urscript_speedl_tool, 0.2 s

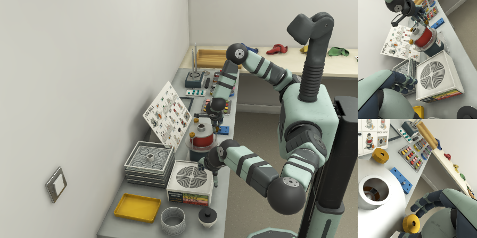R 143 906 1277, 1 100 0, 35 0 94, 36, tips 13 15 104, 20 63 105, 5 64 105, -8 34 56. L 77 824 848, 0 100 0, 31 0 -95, 81, tips 13 11 103, 18 -89 104, 3 -90 105, -11 -90 102. Base. Camera 1118, -3 55 84, 100 5 0

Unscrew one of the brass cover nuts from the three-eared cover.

speedl(in_tool([-0.003, -0.002, 0.000, 0.00, 0.00, 0.65]), a=5) # right
rq_move(141) # right
set_thumb([0.000, 0.000, 0.000]) # right
set_index([0.000, 0.000, 0.000]) # right
set_middle([0.000, 0.000, 0.000]) # right
set_ring([0.000, 0.000, 0.000]) # right
speedl(in_tool([0.000, 0.000, 0.000, 0.00, 0.00, 0.00]), a=5) # left
rq_move(0) # left
set_thumb([0.000, 0.000, 0.000]) # left
set_index([0.000, 0.000, 0.000]) # left
set_middle([0.000, 0.000, 0.000]) # left
set_ring([0.000, 0.000, 0.000]) # left
set_base([0.000, 0.000, 0.00])
